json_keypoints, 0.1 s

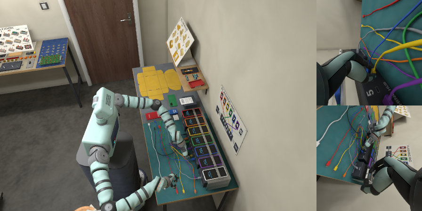R 531 -267 225, 56 -11 -82, 20 98 0, 11, tips 15 23 91, 14 56 92, 6 37 63. L 618 40 47, 56 16 -81, -21 98 5, 4, tips 12 -28 104, 13 -51 106, 5 -38 53. Base. Camera 523 -867 1635, -9 66 -75, 99 10 -3
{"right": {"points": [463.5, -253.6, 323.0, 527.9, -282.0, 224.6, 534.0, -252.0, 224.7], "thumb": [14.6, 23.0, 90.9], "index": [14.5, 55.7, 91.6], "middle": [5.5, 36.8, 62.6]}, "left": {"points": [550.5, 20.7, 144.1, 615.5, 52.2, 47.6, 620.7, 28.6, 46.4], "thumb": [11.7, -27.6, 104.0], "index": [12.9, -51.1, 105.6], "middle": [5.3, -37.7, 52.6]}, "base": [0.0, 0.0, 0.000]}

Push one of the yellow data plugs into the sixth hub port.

{"right": {"points": [463.6, -253.5, 322.9, 527.9, -281.9, 224.5, 534.0, -252.1, 224.6], "thumb": [14.5, 23.1, 90.9], "index": [14.2, 54.9, 91.4], "middle": [5.5, 36.9, 62.7]}, "left": {"points": [550.7, 20.7, 144.0, 616.2, 50.2, 47.3, 620.4, 30.7, 46.3], "thumb": [13.0, -36.3, 101.0], "index": [14.4, -41.4, 102.3], "middle": [5.3, -37.3, 53.2]}, "base": [-0.1, -0.1, 0.000]}
